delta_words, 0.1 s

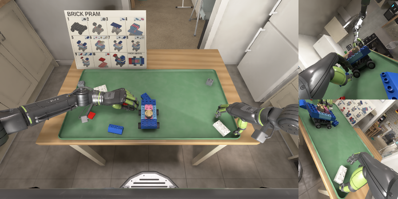R 316 525 248, -1 100 0, -51 0 86, 74, tips 15 2 124, 24 92 125, 6 91 125, -10 40 66, -21 39 59. L -70 543 334, 70 72 1, -72 70 -2, 12, tips 15 -34 125, 24 -60 125, 6 -60 126, -10 -40 66, -22 -39 59. Base. Head 0 55. Camera 594, 0 82 57, 100 0 0

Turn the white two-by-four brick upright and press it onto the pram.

R left 9 down 1 away 15 tipaway 3 tipleft 2 close 16t501510500i500496501m500496500r500500499l500501499 Lt500500500i500500500m500500500r500500500l500500500 B500500500 E501500
